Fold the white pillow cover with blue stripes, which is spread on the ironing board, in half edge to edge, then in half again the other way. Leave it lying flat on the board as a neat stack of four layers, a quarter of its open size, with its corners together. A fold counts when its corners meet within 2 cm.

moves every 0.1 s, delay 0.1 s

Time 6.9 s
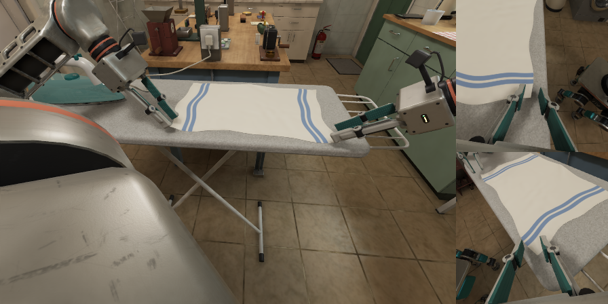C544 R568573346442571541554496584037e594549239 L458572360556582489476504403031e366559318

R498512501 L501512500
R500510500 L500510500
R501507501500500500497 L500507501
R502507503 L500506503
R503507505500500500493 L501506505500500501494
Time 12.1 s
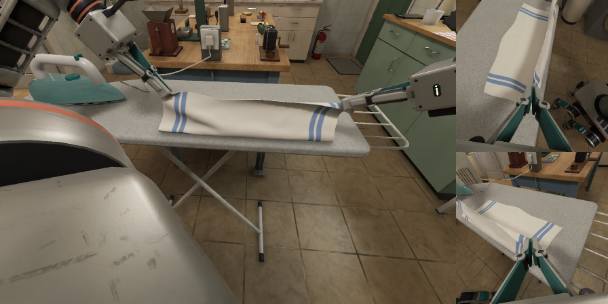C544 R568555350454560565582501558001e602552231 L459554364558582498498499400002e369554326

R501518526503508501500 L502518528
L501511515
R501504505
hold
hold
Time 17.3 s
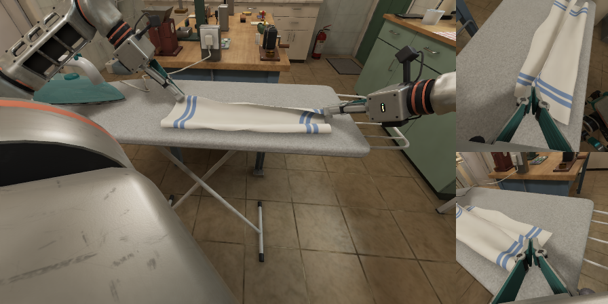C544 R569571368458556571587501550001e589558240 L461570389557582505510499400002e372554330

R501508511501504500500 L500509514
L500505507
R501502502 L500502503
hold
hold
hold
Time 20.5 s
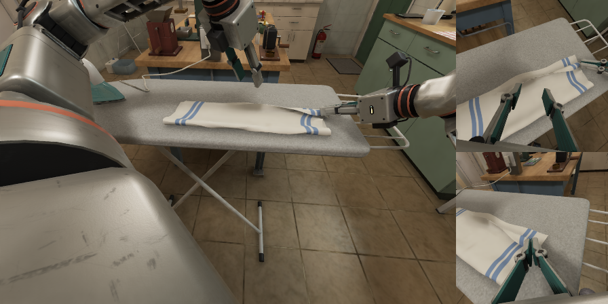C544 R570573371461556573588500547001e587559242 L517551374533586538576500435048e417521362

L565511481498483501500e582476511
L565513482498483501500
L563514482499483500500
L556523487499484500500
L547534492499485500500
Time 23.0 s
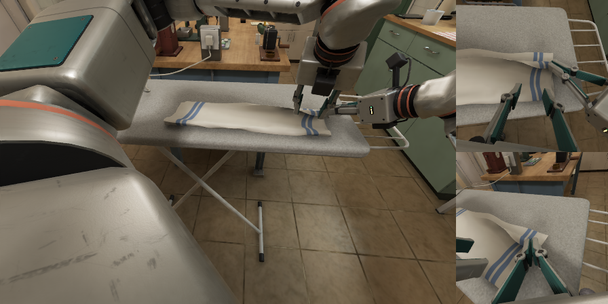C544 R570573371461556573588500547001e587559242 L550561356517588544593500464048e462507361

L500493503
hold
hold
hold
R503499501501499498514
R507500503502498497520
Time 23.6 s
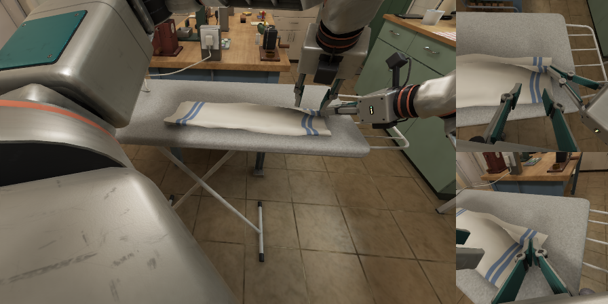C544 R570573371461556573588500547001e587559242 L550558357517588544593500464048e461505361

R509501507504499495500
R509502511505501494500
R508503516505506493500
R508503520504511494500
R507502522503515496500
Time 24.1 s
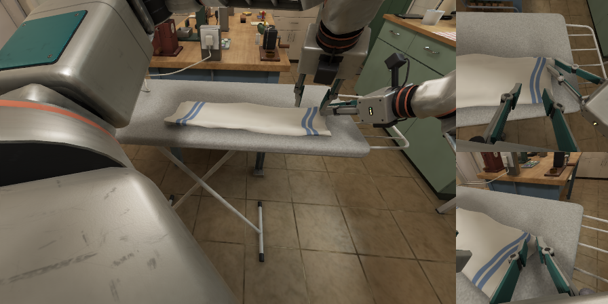C544 R573574375466555577589492545022e585558243 L550558357517588544593500464048e461505361

R506500522503516498500
R504500517502513499500
hold
hold
hold
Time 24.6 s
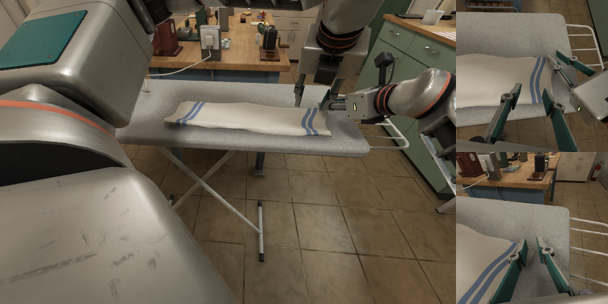C544 R575574381481553582595488530022e581558245 L550558357517588544593500464048e461505360

hold
hold
hold
R502490500499502502508e504489501
R504482501498503504500e505479502
R505481502e508474501
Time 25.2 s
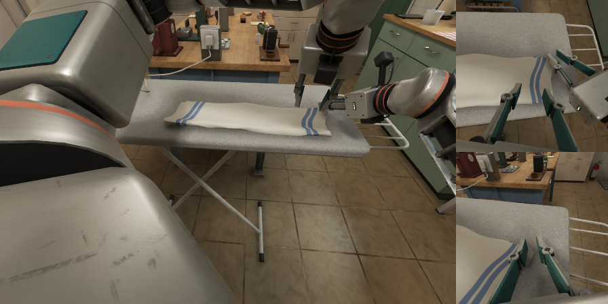C544 R575573381481553583595489529023e581558245 L550558357517588544593500464048e461505360

R503488501e508477499
R501496500499501501500e509481497
R501499500e509483496
Re508482496
R501498499500500500514e507482497
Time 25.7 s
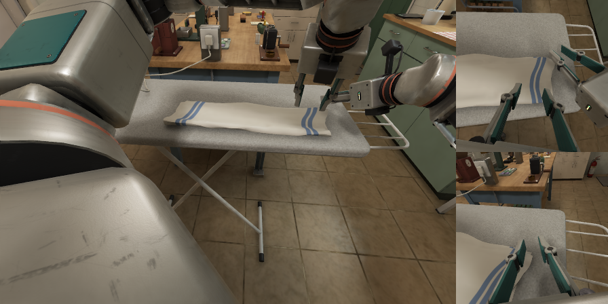C544 R576569382482554582596492526030e585549245 L550558357517588544593500464048e461505360

R508488495497500502500e506477496
R516474488494500503528
R525463479491498504500
R530460471489495503515
R534464463488493501500
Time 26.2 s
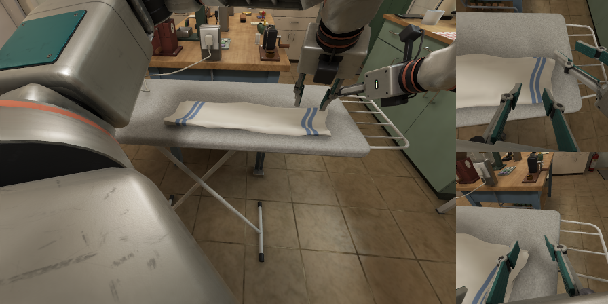C544 R581561378480558579596496527062e587539244 L550558357517588544593500464048e461505360

R536470458487491499500
R536478455488490498500
R533484456489490497500
R528489462491491497500
R523493469493492497500
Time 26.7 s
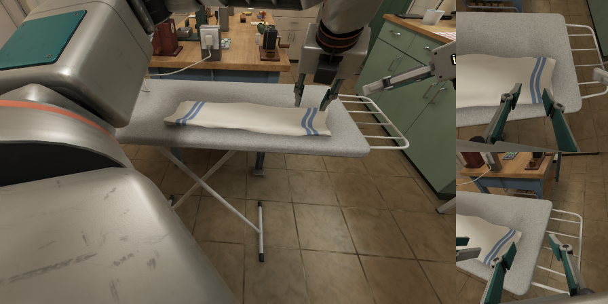C544 R595551362473570566592500538072e591526240 L550558357517588544593500464048e461505360

R514496480495494498500
R508498489
R502500495
hold
hold
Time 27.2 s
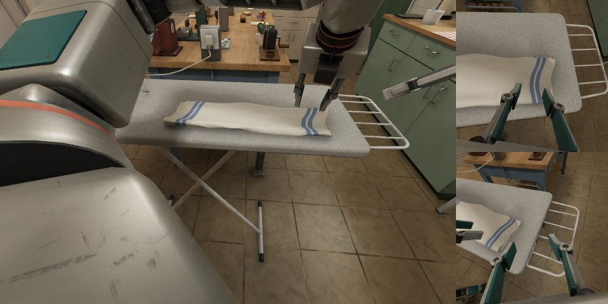C544 R600549355470574560590500544072e592522239 L550558357517588544593500464048e461505360

hold
L491498503501504500523
L481496506501508500500
L468493510501514499500e454511509
L458490512501518499500
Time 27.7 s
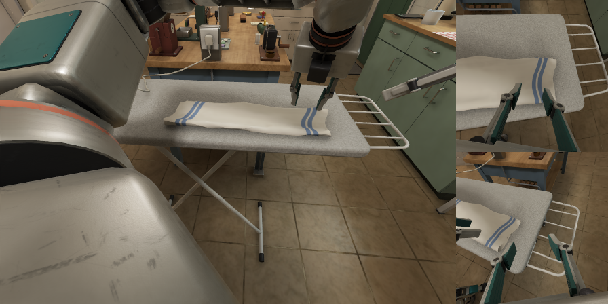C544 R600550355470574560590500544072e591522239 L546557358519588544592500460054e457505361

L450489514502521499500
L446488516502524499500
L443490516502525499500
L443491517502525499500
L443495517502525498500
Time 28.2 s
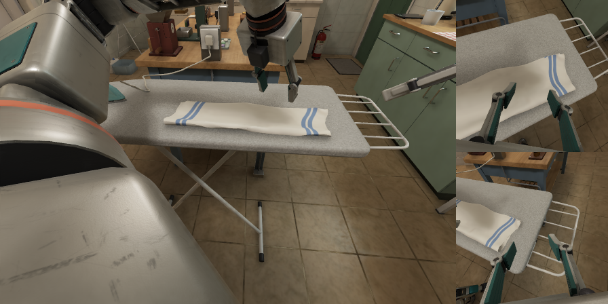C544 R600550355470574560590500544072e592522239 L527553364533586538575500434071e429512363

L443498518501525498500
L444502518501526498500
L444504518501526498500
L445506517501526498500
L445508518501525498500
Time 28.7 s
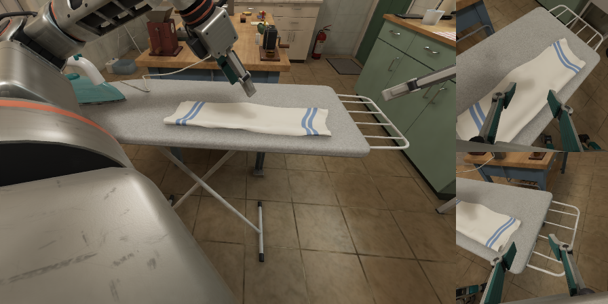C544 R600550355470574560590500544072e592522239 L504553371547585525547499412071e398530355

L445509518501525499500e460540471
L444510518501525499500e467532472
L444511518501526499500
L444515518501526498500
L447524518501524498500
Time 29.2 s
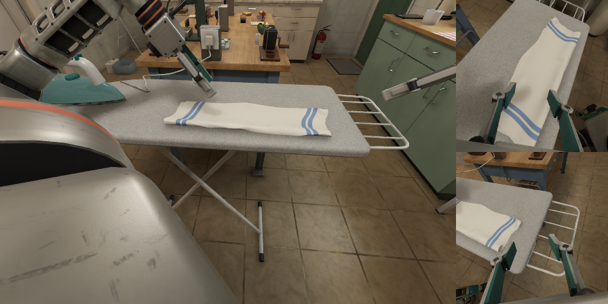C544 R600550355470574560590500544072e592522239 L480557379556583506511500401071e380548341

L452533516500521499500
L464538511500515500500
L477538507500509500500
L489533504
L496527501500502501500
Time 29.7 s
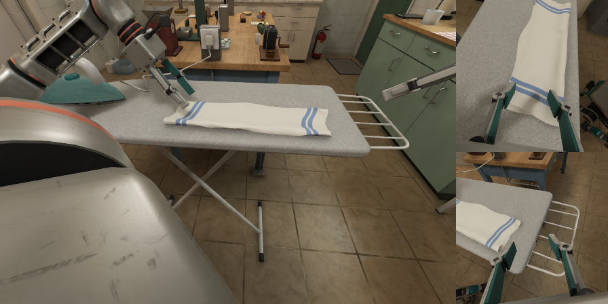C544 R600550355470574560590500544072e592522239 L466569383558582494491500400071e375553335

L499520501
L500515500
L498510499
L496506498
L493502497
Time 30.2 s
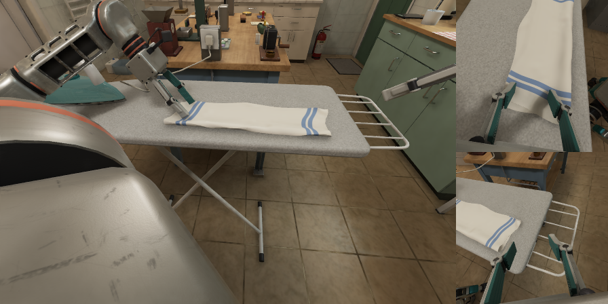C544 R600550355470574560590500544072e591522239 L466576384557582494489500401071e374555332

L490502496
L488502495
L488501495
L491499496
L494495497
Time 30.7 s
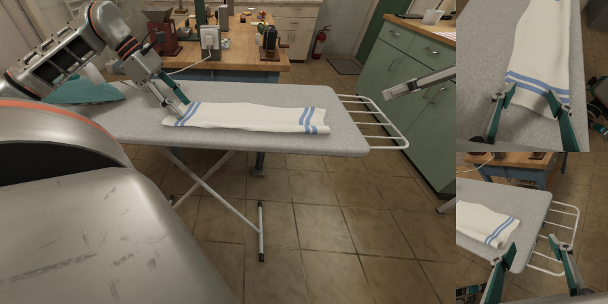C544 R600550355470574560590500544072e592522239 L462576382557582494490500401071e372557329

L497493494
L498492489500500500500
L498495484
L498496482
L498493486
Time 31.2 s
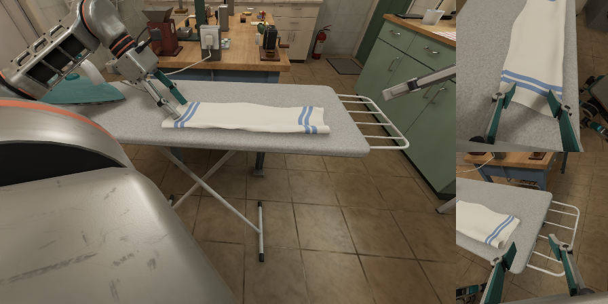C544 R600549355470574560590500544072e591522239 L460574378557582494490500401071e371557328

L499486490
L498473496
L498463501
L497459505
L498462507
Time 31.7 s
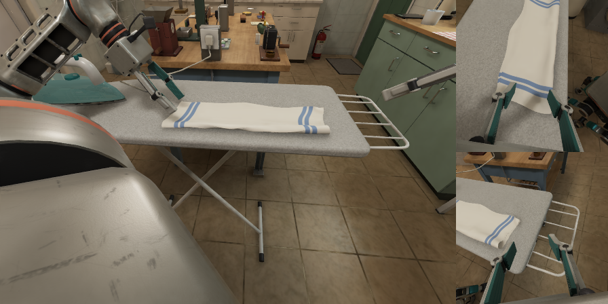C544 R600549355470574560590500544072e592522239 L460564376557582494490500401071e372555329

L498474506
hold
hold
hold
hold
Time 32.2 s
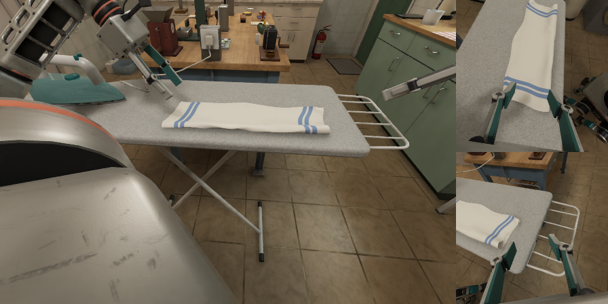C544 R600550355470574560590500544072e592522239 L459557377557582494490500401071e373552332

R503500490499502500500
R505500477499503500500
R509500461499504499500
R510500449499505499500
R509501443498505500500
R509501442498505500500
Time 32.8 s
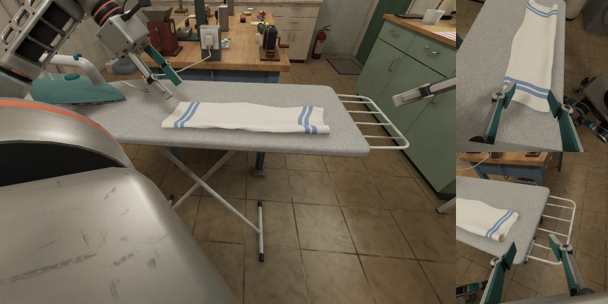C544 R602549346474575561591499540072e605524226 L459557377557582494490500401071e373552332

R508501449498504500500
R508501459498503500500
R504501474
R502501486498501501500
hold
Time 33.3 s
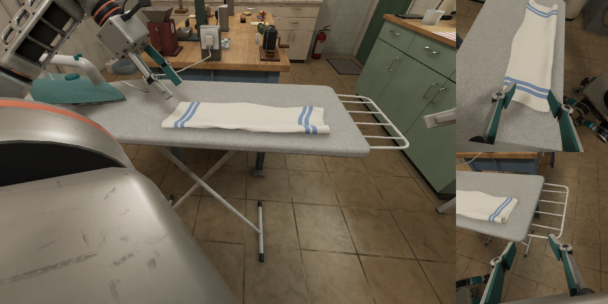C544 R605549327478576561594499534072e619526207 L459557377557582494490500401071e373552333

L500500500
hold
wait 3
R499499501
hold
hold
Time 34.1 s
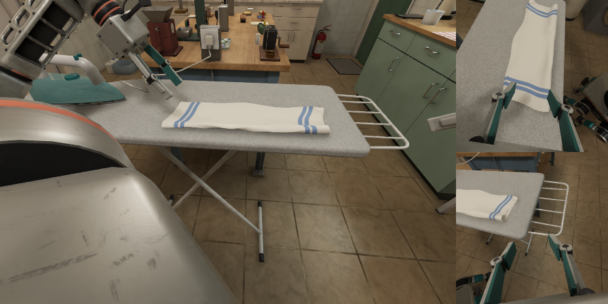C544 R605550326478577560594501534072e619526206 L459557377557582494490500401071e373552333

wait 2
R500501500 L500501500
Le499496497
R501502500
Re496499499 L500501500e496492497
R500502500e494497499 L500501500e496491496
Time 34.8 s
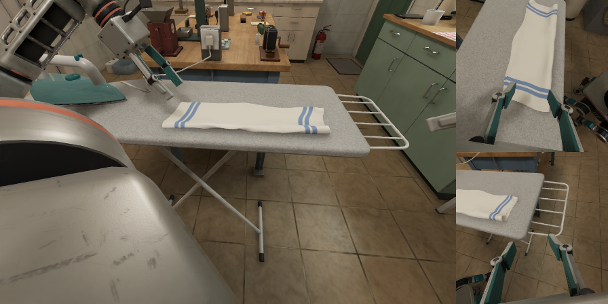C544 R606551326478577560594500534072e619526207 L460558378557582494490500401071e373552332

Re492494498 Le495489495
Re490492498 Le494487495
R500503500e489491498 L500502500e493486494
Re488489498 Le493484494
Re487487497 Le492482493
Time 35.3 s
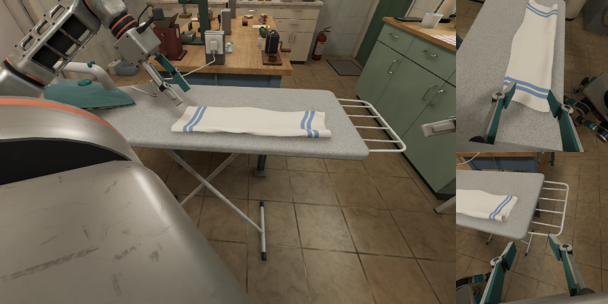C544 R610557330478577560594501534072e621531210 L464565382557582494489500401071e376555335

Re486486497 Le492480493
Re486486498 Le492479493
Re486485498 Le492478493
Re486485499 Le492478493
R500501500e486485499 Le492477493
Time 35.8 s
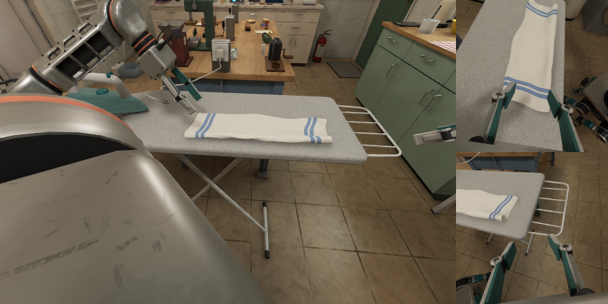C544 R618570337477577560594501534072e623536215 L472577388557582494489500401071e380558338

Re486485499 Le493477493
R500500500e487484499 L499500500e493476493
Re488485499 Le494477493
Re489485500 Le494477494
R500500500e490486500 Le495478494
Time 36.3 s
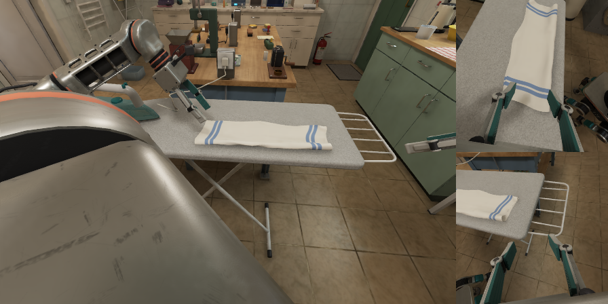C544 R624580342477577560594501534072e624542220 L478588393557582494489500401071e384561341

Re491485500 Le496477495
Re492486500 L500499499e496477495
Re493486500 Le497478495
R500500500e494487500 Le497478496
Re495488500 Le498480496
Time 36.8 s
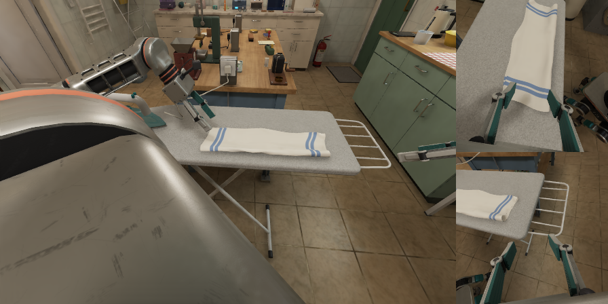C544 R627591344477577560594501534072e623547223 L481599396557582494489500401071e385563342

R500499500e495488500 Le498480497
Re496489500 Le499482497
Re497491500 L500499500e499484498
Re498493500 Le500488498
L500499500
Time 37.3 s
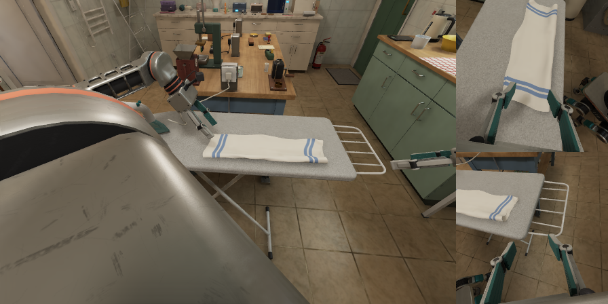C544 R628600345478577560594501534072e622551224 L482608397557582494490500401071e386563341

Re499496500 Le500495499
hold
hold
hold
hold
L504502499500496500500
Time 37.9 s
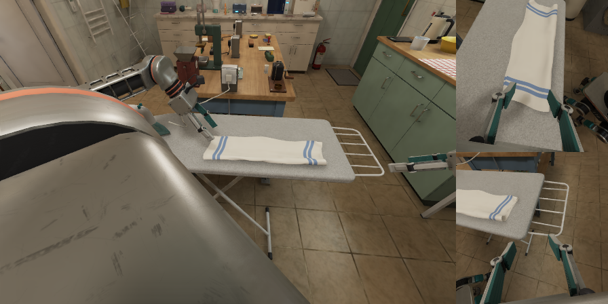C544 R628602345478577560594501534072e622552224 L482610397557582494490500401071e386564341

L508504498500492500500
L515508496500487500500
L521509495500483500500
L527511494501480499500
L532510494501477499500
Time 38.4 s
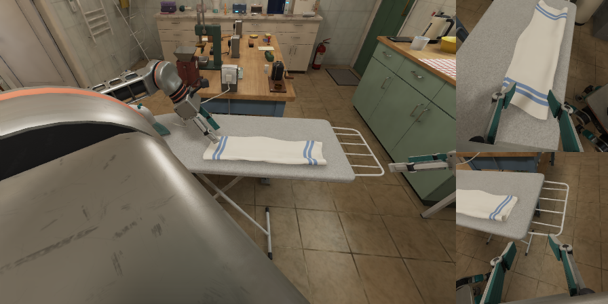C544 R628602345478577560594500534072e622552224 L488613395557582504507500400071e386567340

L536510494501476499500
L540509494501476499500
L544508494501476499500
L546507494501477498500
L539504495500481498500
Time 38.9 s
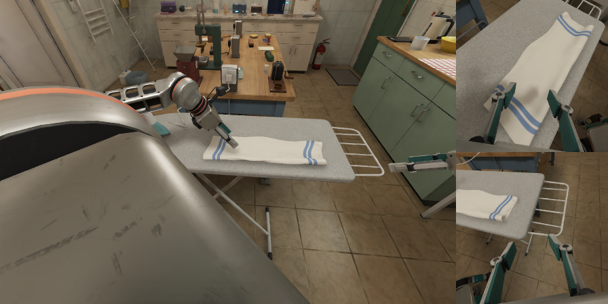C544 R628602345478577560594500534072e622552224 L502617393553582521535501406071e389566344

L529502497500486498500
L522502497500490499500e519473523
L518502498500492499500e518475520
L515502499500492500500e517487516
L515501500500492500500e515505511
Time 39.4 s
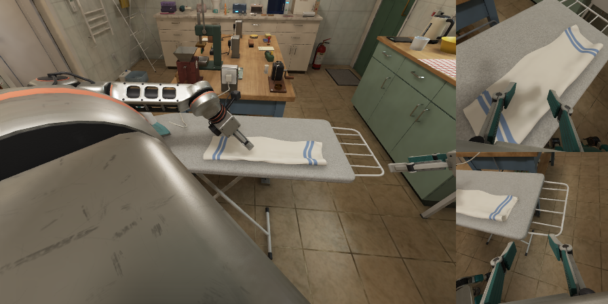C544 R628602345478577560594500534072e622552224 L513618392550581531552501414071e398556355

L519502500500491500500e520529508
L527502499500489499500e531548507
L535502498501487499500e541559507
L537501497501487500500e546551509
L533500496501489500500e543531511
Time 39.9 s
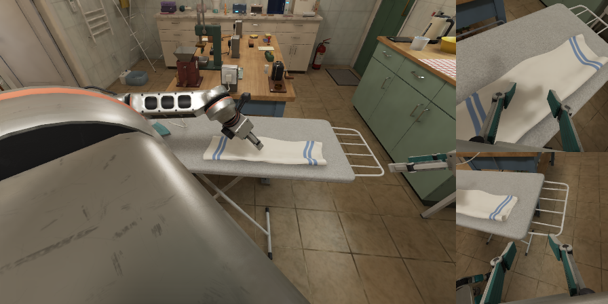C544 R628602345478577560594500534072e622552224 L524619391544581538565500424071e411571360

L528500496500491500500e536504516
L524500497500492500500e530483520
L521500499500492500500e527472522
L520500499500492499500e527465522
L519500500500493499500e528464520
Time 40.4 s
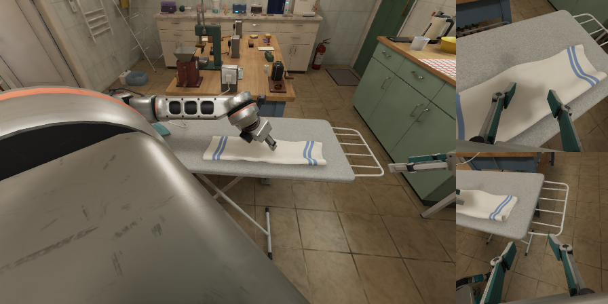C544 R628603345478577560594500534072e622552224 L534619390540581543573501432071e422570365

L522500499500492499500e533465519
L525500499500491500500e539466518
L528500499500491500500e545472515
L530500499500491500500e548476512
L536500499500489500500e555478510
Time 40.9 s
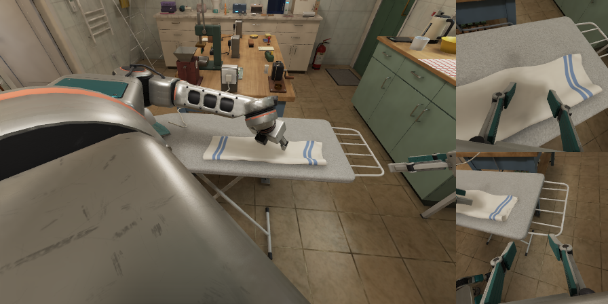C544 R628602345478577560594500534072e622552224 L543619390535580548581500441071e436557373

L547499498500485500500e571480507
L558498498500482500500e586485501
L565497497501481500500e594482494
L568497497501481500500e595478486
L568496497501482500500e597471477
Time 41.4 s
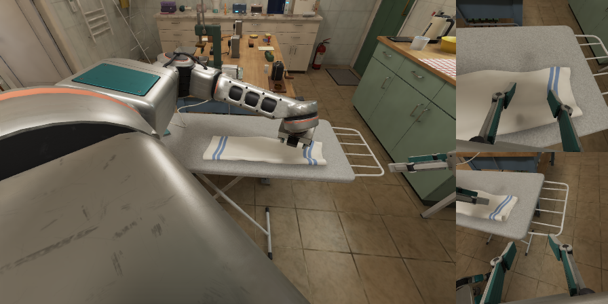C544 R628602345478577560594500534072e622552224 L566619389523580555592500462071e472548374

L566496498501482500500e591471470
L562495498501484500500e582474465
L554495498501486499500e570485464
L544495498500489499500e553493468
L531497498500492499500
